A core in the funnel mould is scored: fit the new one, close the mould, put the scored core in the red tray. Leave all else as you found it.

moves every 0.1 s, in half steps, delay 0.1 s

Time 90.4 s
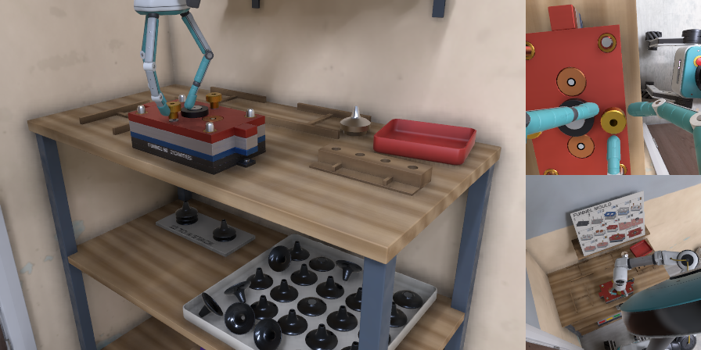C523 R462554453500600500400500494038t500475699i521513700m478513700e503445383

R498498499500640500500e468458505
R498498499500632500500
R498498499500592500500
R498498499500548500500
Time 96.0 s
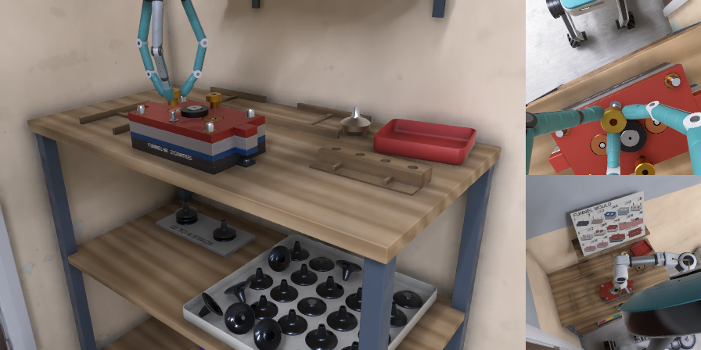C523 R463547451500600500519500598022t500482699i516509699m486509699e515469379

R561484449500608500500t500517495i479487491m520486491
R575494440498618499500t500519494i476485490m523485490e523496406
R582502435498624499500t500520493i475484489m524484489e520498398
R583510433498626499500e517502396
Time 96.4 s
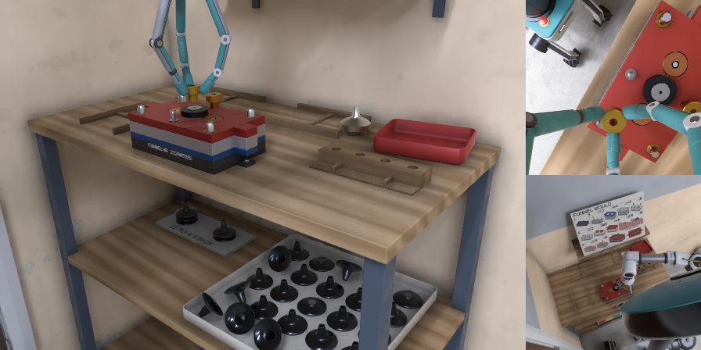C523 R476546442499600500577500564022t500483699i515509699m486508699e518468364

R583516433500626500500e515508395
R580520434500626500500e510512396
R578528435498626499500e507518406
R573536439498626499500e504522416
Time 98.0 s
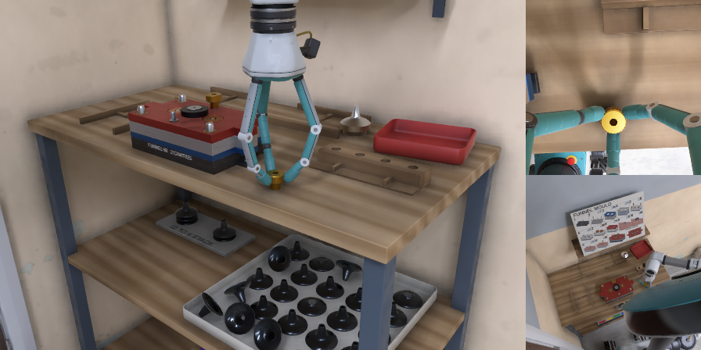C523 R504572420500600500530500405022t500483699i515509699m486508699e521479335

hold
R497498501500502500500t500515495i481488492m518488492
R497498501500506500500t500505499i494496498m506496498
R497496501500508500500t500499500i501500500m499500500
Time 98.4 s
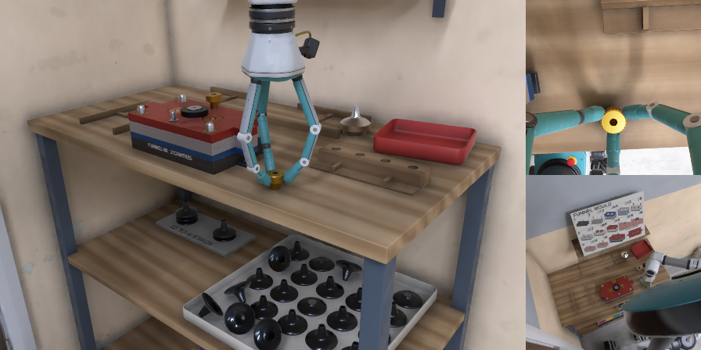C523 R504572420500600500529500404022t500482699i516509699m485509699e521479335

R497496501500510500500t500499500i501501500m499500500
R498496499500508500500t500498500i501501500m499501500
R498494499500512500500t500498500i502501500m498501500
R498488499500532500500t500494500i505502500m494503500
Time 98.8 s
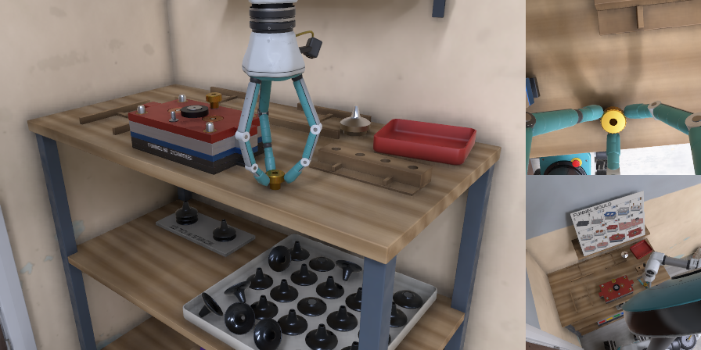C523 R504572420500600500523500403028t500479699i518510699m483510700e521479335

R497478501500554500500t500494500i505503500m494503500
R497460501500570500500t500496500
R496442503500576500500e495476493
R492436511500574500500e494470506
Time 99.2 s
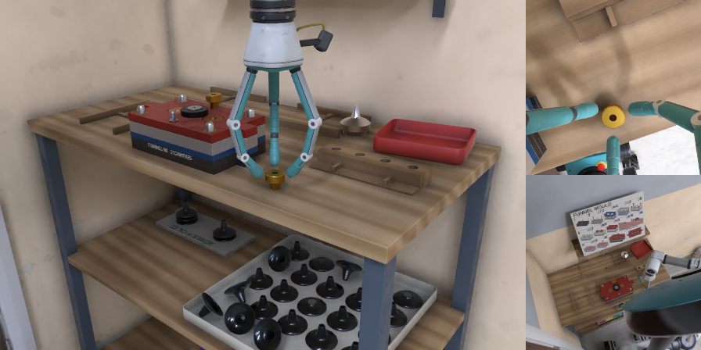C523 R504567420500600500487500401040t500474699i523513700m477513700e521476334

R485440524500570500500e497470519
R478444538498574499500e498466533
R472446548498580499500
R466452559500586500500
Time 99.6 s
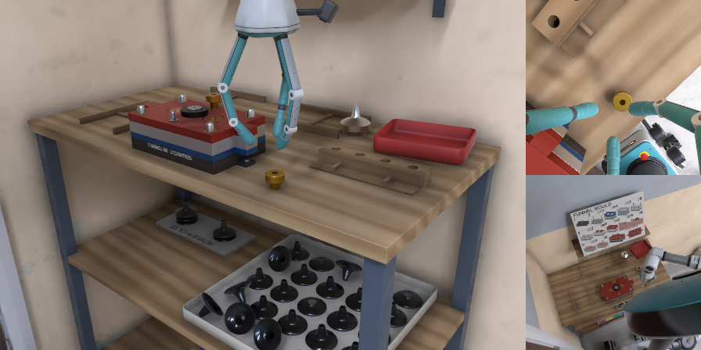C523 R501557425500600500445500416040t500474699i523513700m477513700e520470340

R462460568500590500500
R454468582500604500500e490466587
R448472597500616500500e481456603
R441474607500628500500
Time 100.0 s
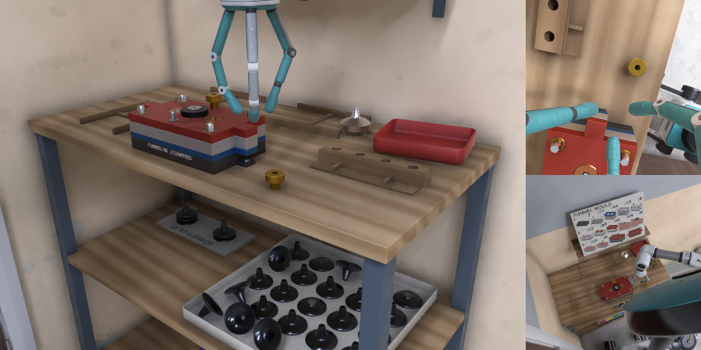C523 R494551439500600500407500462040t500474699i523513700m477513700e518463355

R438478612500632500500
R438482612500634500500
R439488610501630498500
R446492598501618498500
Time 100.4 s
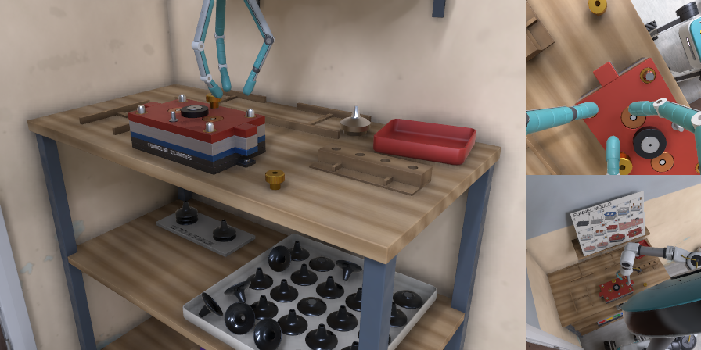C523 R484548458500600499408500539040t500474699i523513700m477513700e511457376

R454496582503600499500
R466502559503576499500e470486552
R478504538502554501500
R488504518502530501500
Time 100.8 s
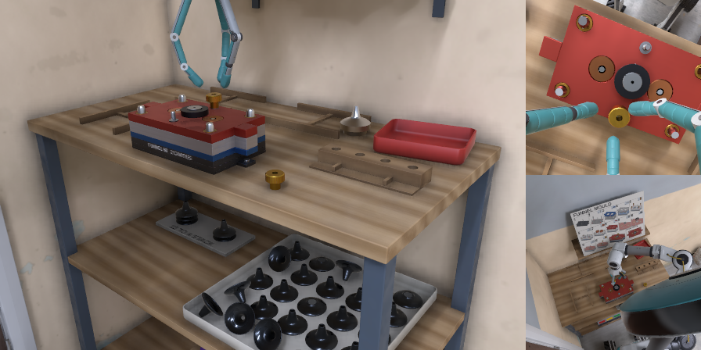C523 R478548470500600499439501579040t500474699i523513700m477513700e505454389

hold
hold
hold
hold
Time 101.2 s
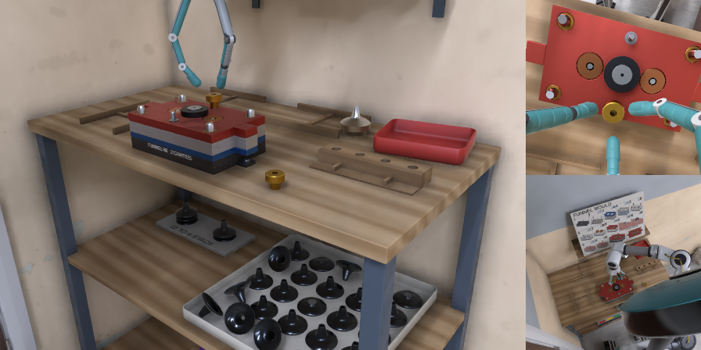C523 R477549471500600500444500583040t500474699i523513700m477513700e505454389

R498506499500504500500
R497516501498508499500
R497526501498514499500
R497528501501516498500
R496526500501518498500
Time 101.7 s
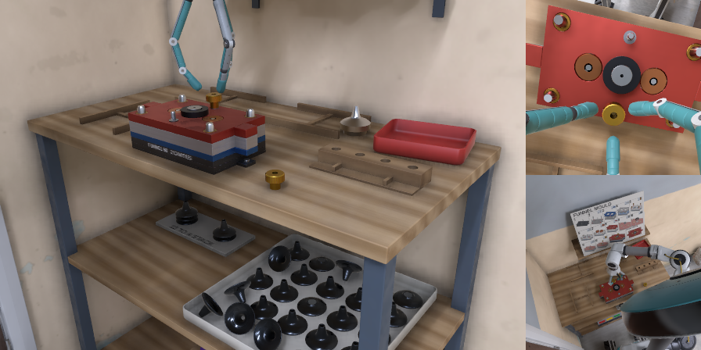C523 R477552471500600499448501586040t500474699i523513700m477513700e505455390

R496520498500516500500
R497512501500512500500
hold
hold
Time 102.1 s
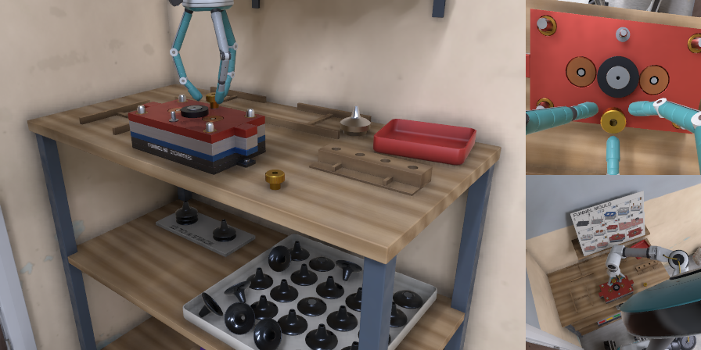C523 R477555471500600499456500590040t500474699i523513700m477513700e505456391

hold
Rt500502500i498499500m503499500
Rt500507500i493496500m508496500
Rt500511500i490494500m509495500
Rt500505499i493496498m507496498
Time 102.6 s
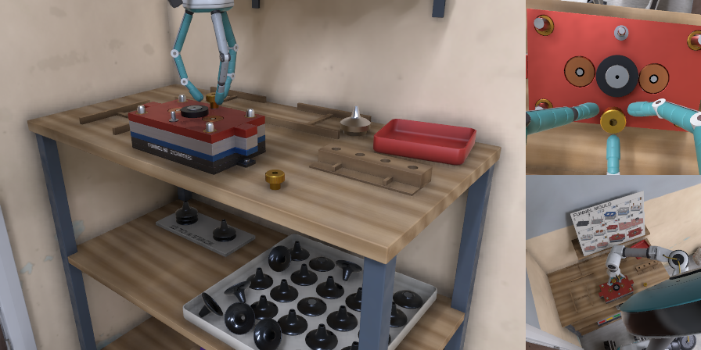C523 R477555471500600500456500590029t500479699i518511700m482510700e505456391

Rt500511496i485491494m515491494
Rt500518493i476486489m524486489
R496498498500492500500t500519493i475486489m525486489
R496496498500454500500i476486490m524486490
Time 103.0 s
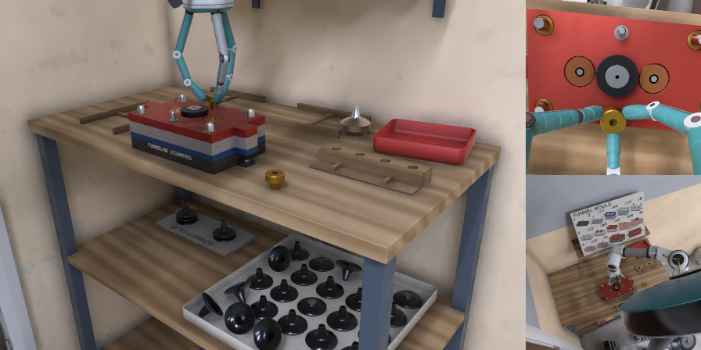C523 R477556471500600500456500590022t500482698i515509699m485509699e505456391

R498496499500408500500t500518494
R497496501500376500500i477484490
R497496501500364500500t500511497i486488494m518492494
R497496501501362498500
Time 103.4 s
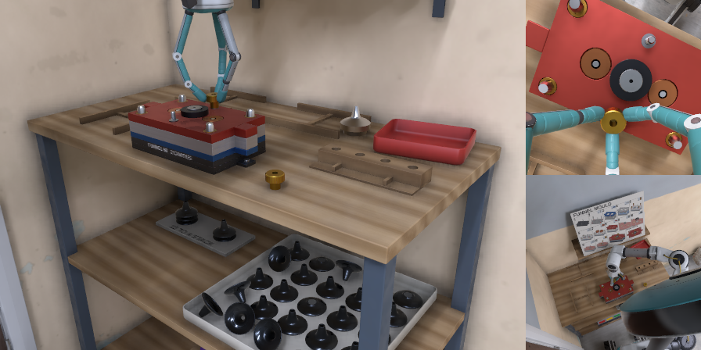C523 R477556471500600500417500555022t500482698i514510699m485508699e507461390

R498496499501362498500t500513496i484487493m519492493e513528498
R496496498500362500500t500515496i481486492m521490492
R498496499500360500500t500512497i485488494m517492494
R498496499500360500500t500513496i484487493m519491493e508520498
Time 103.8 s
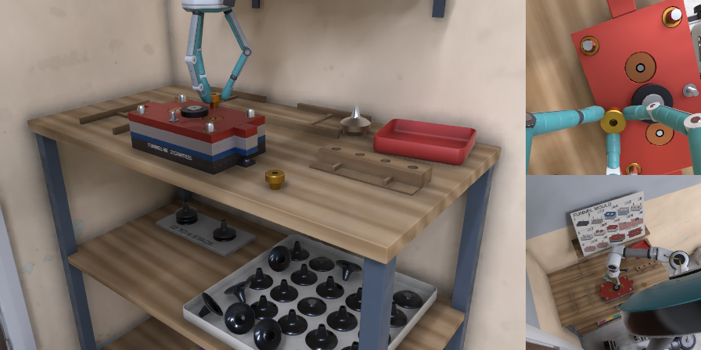C523 R477556471500600500403500476022t500482698i515509699m485508699e509465390

R498496499501360498500t500515495i481486492m521490492
R498496499501360498500t500517494i479484490m524488490
R498498499500360500500t500518494i478483490m525487489
R498498499500362500500
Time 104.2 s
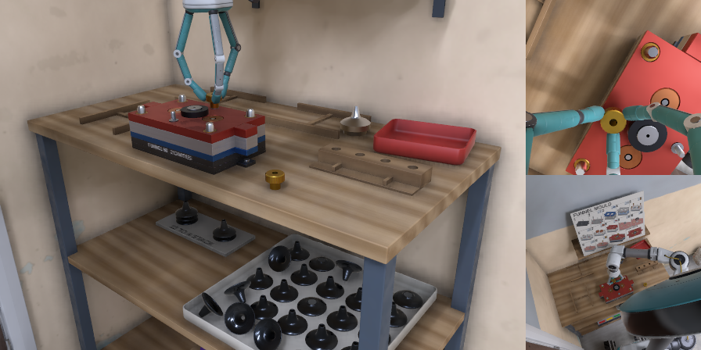C523 R477555471500600500453500412022t500482698i515509699m485508699e511469389

R497496501500362500500
R497496501501362498500e506518497
R497496501500360500500t500511497i486487494m518493494
R497496501500360500500t500513495i483486492m521491492
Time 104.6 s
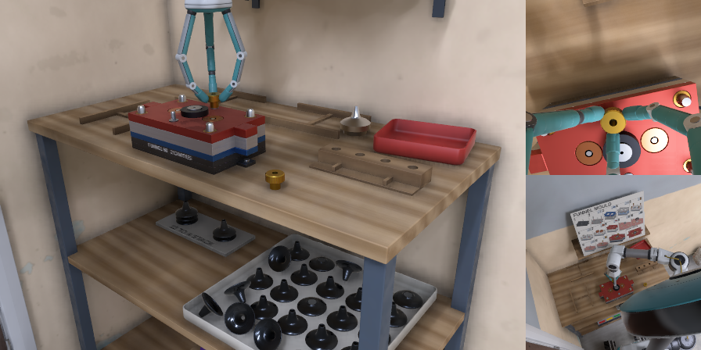C523 R477555471500600500534500406022t500482698i514509699m485508699e511472389

R497498501500360500500t500516495i481484491m523489491
R497498501500360500500t500514495i483486492m520490492
R497496501502360501500t500516495i480485491m523489491e505512496
R497496501500360500500t500518494i478484490m525487489
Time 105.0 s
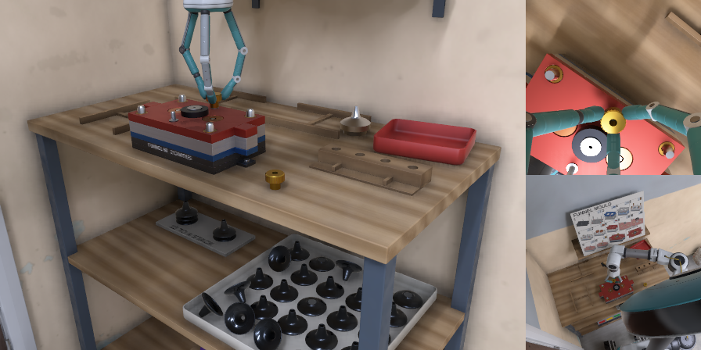C523 R477555471500600500593500462022t500482698i515509699m485509699e512476390

R497496501500362500500
R497496501500362500500
R497496501500362500500
R496496500500360500500
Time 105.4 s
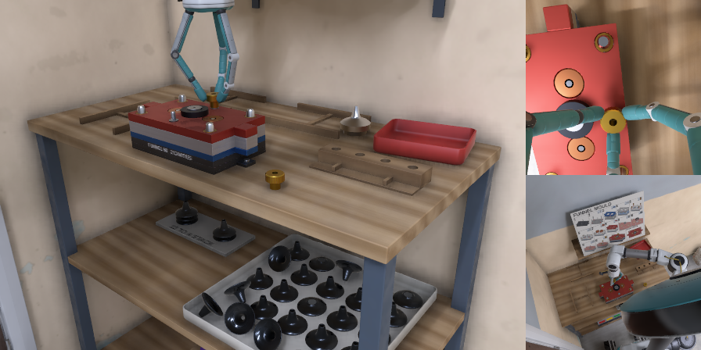C523 R477555471500600500590501543022t500482698i515509699m486508699e513478390

R496496500500360500500e503512499
R496496500500360500500
R496496500500368500500
R496496500500406500500
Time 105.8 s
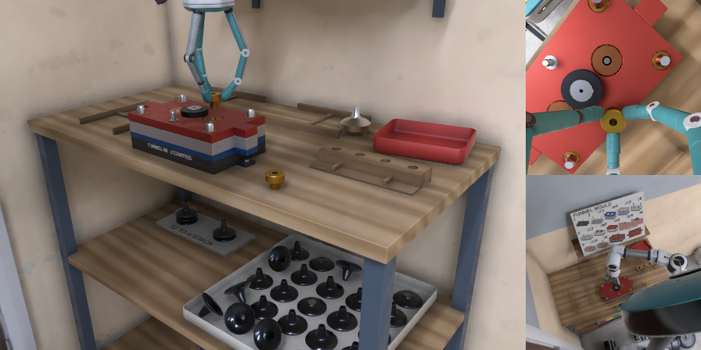C523 R477555471500600500529500596022t500482698i515509699m486508699e513480390

hold
hold
Rt500515496i481485492m521490492
Rt500512497i485488494m517492494
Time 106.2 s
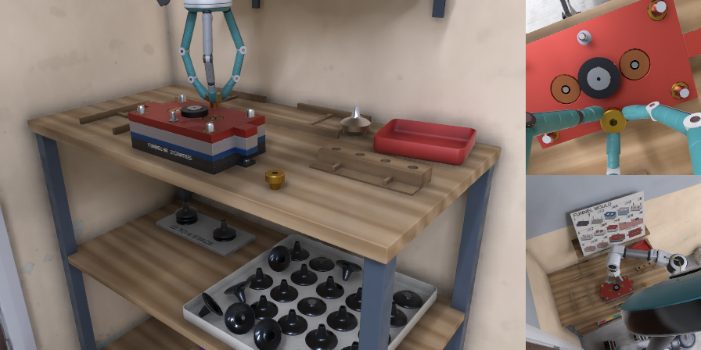C523 R477555471500600500498500600022t500482698i515509699m486508699e513481390

Rt500509498i489491496m513494496
R496498498500512500500t500503499i496497499m504498499
R496498498500528500500t500500499i500501500m500500499
R498498499500564500500t500499500i501501500m499500500
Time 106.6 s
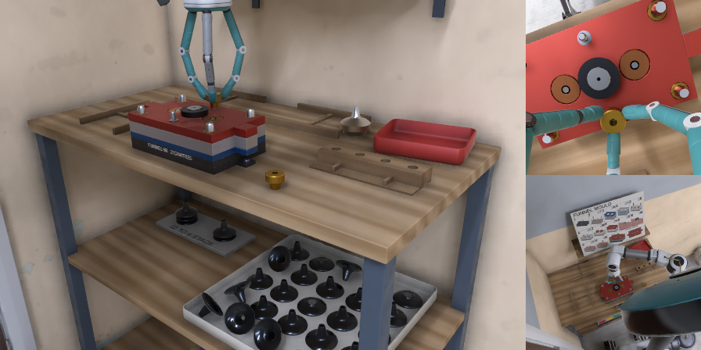C523 R477555471500600500502500600024t500481699i516509699m485510699e513481390

R497498501500600500500t500498500i501501500m499500500e499488497
R497498501500624500500t500497500i502501500m499499500
R498498499500634500500t500496500i503502500m498501500
R498498499500636500500t500498500
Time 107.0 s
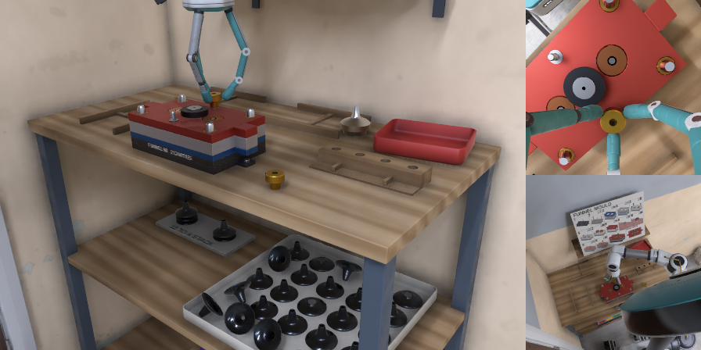C523 R477555471500600500557500582029t500478698i518510699m483510699e513478390

R498498499500636500500t500501500
R497498501500636500500t500500501i502501500m497501500
R496498500500636500500t500498501m497501500e498486499
R497498501500636500500
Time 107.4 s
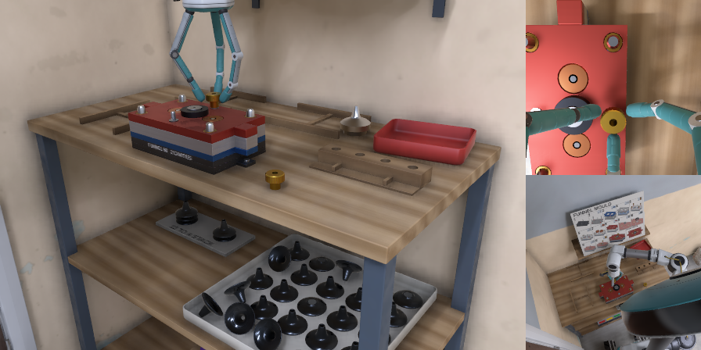C523 R477555471499600500599501515034t500477699i521512700m480512699e512477389

R498496499500636500500t500498500m499501500
R498496499500636500500
R496498498500636500500e496482498
R496498500500636500500
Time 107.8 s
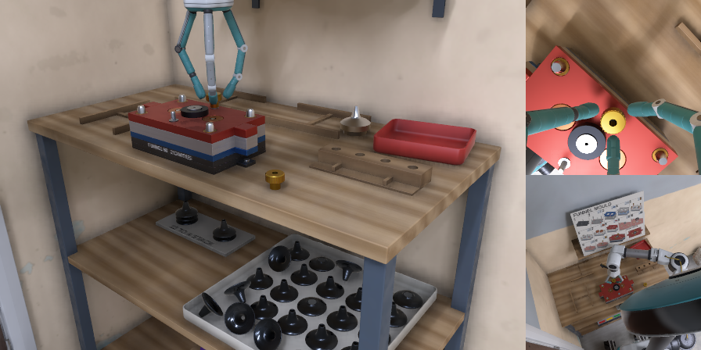C523 R477555471500600501579501438037t500475699i521513700m478513699e512474389

R497498501500636500500
R497498501498636499500
R497498501500636500500
R497496501500636500500e494482503
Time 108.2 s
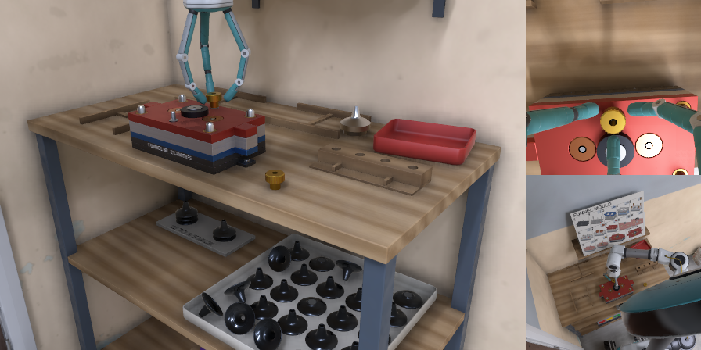C523 R477555471500600500509500400037t500475699i521513700m478513699e511471390

R496498498500636500500
R498498499500636500500
R497498501500636500500
R497496501500636500500e492478502
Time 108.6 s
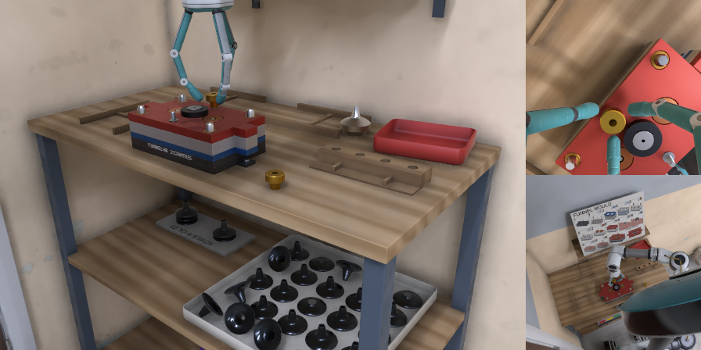C523 R477555471500600501433500425037t500475699i521513700m478513699e510467390

R497498501500636500500
R497498501500636500500
R498498499500630500500
R498498499500592500500
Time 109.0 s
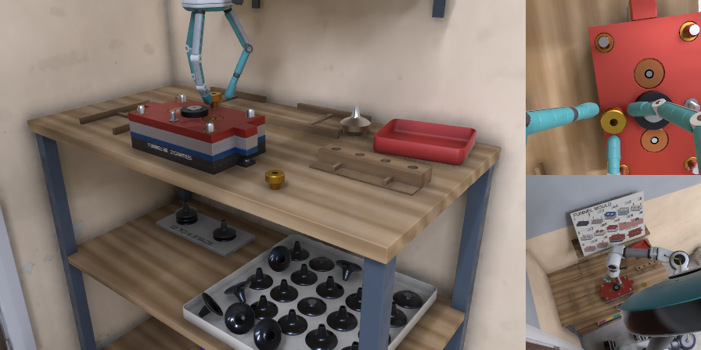C523 R477555471500600500400500497037t500475699i521513700m478513699e508463390

hold
hold
R497498501
hold
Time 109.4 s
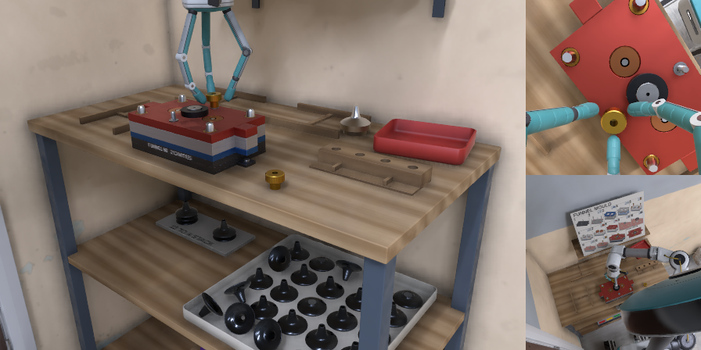C523 R477555471500600500404500527037t500475699i521513700m478513699e508462390

Rt500502500i498498500m502498500
Rt500508500i496497500m507496500
Rt500510500i496498500m508495500
Rt500504500i495498500m504498500
Rt500499500i495498500m500500499
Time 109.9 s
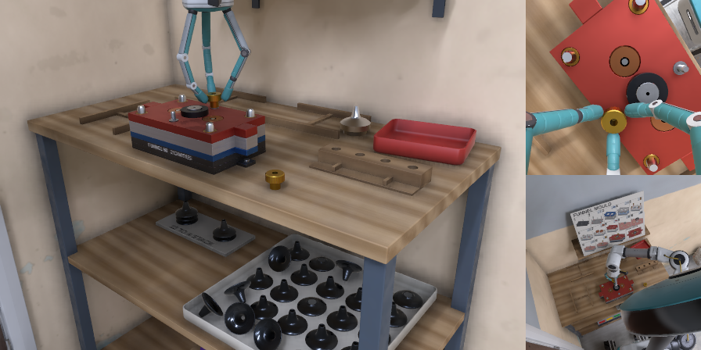C523 R477555471500600500404500527025t500482700i518510700m484509700e508462390

Rt500502499i498499499m502498499
Rt500510497i491495496m512493496
Rt500515495i483490493m519490493
R496498500500494500500t500516495i481489493m519489493
R496496498500454500500e504506500
R496496498500410500500t500514496i482489493
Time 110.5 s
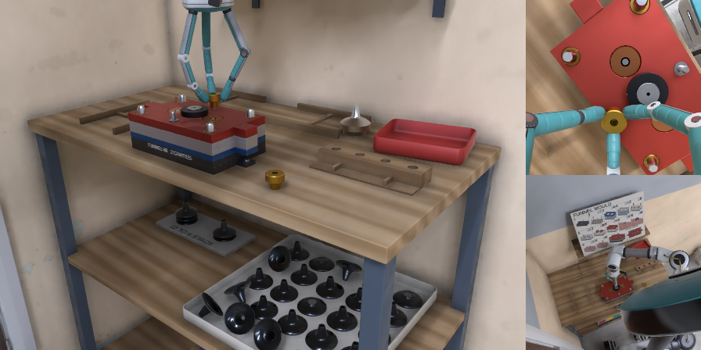C523 R477555471500600500402500520022t500483699i515510699m485508699e508462390

R496496500500376500500i483489493m520491493
R496498500500366500500
R497498501500362500500t500516495i483488493m522491492
R498496499501362498500t500517494i481487492m522490491e507520499
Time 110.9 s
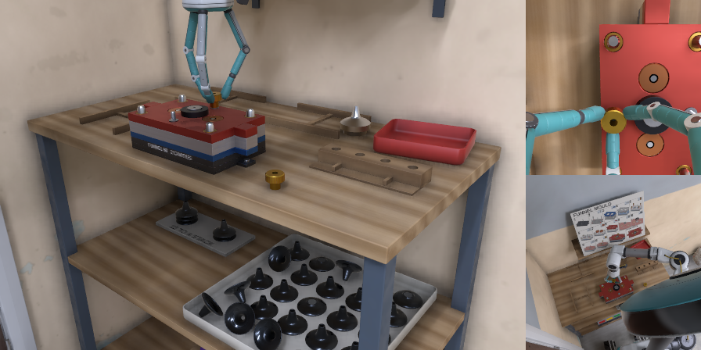C523 R477555471500600500415500447022t500483699i515510699m485508699e510467390

R496496498501360498500t500519494i479486491m525488490
R496496498501360498500t500519493i477485490m526487489
R498498499500360500500t500520493i476484489m528487488
R498496499500362500500
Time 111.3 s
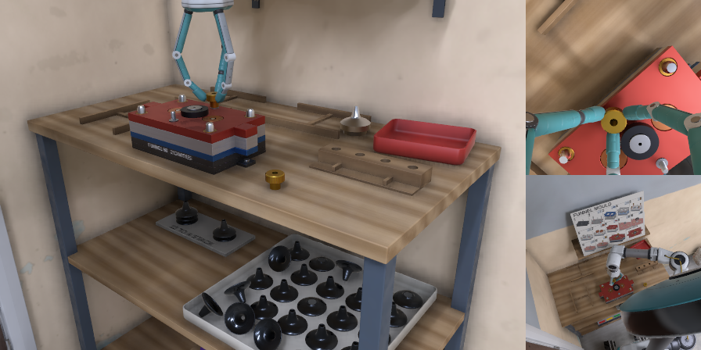C523 R477555471500600500483500401022t500483699i515510699m485508699e511470389

R498496499500362500500
R498496499501360498500e504516500
R498496499501360498500
R498496499501360498500
